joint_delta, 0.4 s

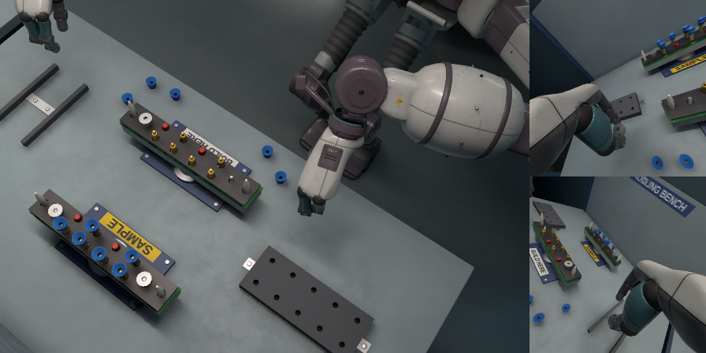R joints 115 62 -48 100 87 -85 4, 759 -358 209, 0 0 -100, 86 51 0, 19, tips 21 31 153, 23 85 155, 8 55 93. L joints 144 61 -92 125 67 -91 81, 692 249 132, 1 1 -100, -95 -32 -1, 8, tips 22 -39 153, 24 -80 155, 9 -56 79. Torso joints 267. Base. Camera 1088 428 1058, -36 -27 -89, -63 78 2

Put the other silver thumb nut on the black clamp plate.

R498501500501500502500501t500500500i500500500m500500500 L524321500414541359715492t502487497i502514496m500500500 T501 B500500500
